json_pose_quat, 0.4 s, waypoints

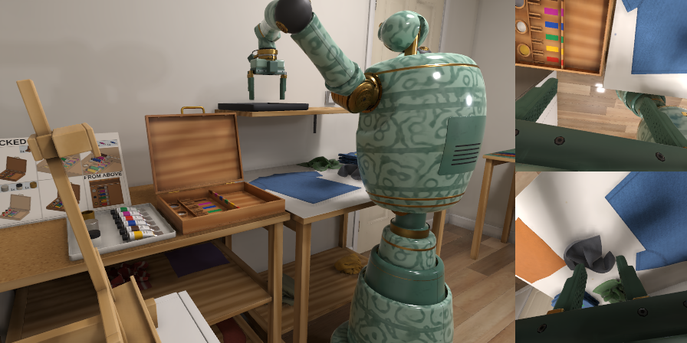R 322 -102 287, 23 -8 -97, 25 97 -2, 40. L 303 411 401, 0 0 -100, 0 -100 0, 110. Base. Camera -695 942 397, 87 -43 -23, -44 -90 0
{"right": {"position": [0.322, -0.102, 0.287], "rotation": [0.122, 0.126, 0.984, -0.024], "gripper": 0.040}, "left": {"position": [0.303, 0.411, 0.401], "rotation": [0.000, 1.000, 0.000, 0.001], "gripper": 0.110}, "base": [0.000, 0.000, 0.000]}

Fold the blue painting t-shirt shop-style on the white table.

{"right": {"position": [0.336, -0.151, 0.271], "rotation": [0.165, 0.167, 0.971, -0.037]}, "left": {"position": [0.304, 0.411, 0.401]}}
